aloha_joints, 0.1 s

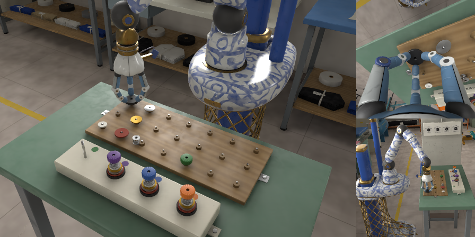R joints -1 22 -30 122 16 40 -78, 400 -161 926, 0 -1 -100, 79 62 -1, 28, tips 0 -21 147, 19 11 147, -19 11 147. Torso joints 542. Base. Camera 1065 374 1498, -69 -38 -62, -50 87 2
[-0.021, 0.382, -0.527, 2.132, 0.284, 0.695, -1.363, 0.20, 0.000, -0.021, 0.147, 0.019, 0.011, 0.147, -0.019, 0.011, 0.147, 0.542, 0.000, 0.000, 0.000]

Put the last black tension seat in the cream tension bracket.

[-0.051, 0.353, -0.543, 2.078, 0.247, 0.773, -1.309, 0.09, 0.000, -0.005, 0.139, -0.001, -0.001, 0.135, 0.002, -0.001, 0.135, 0.542, 0.000, 0.000, 0.000]
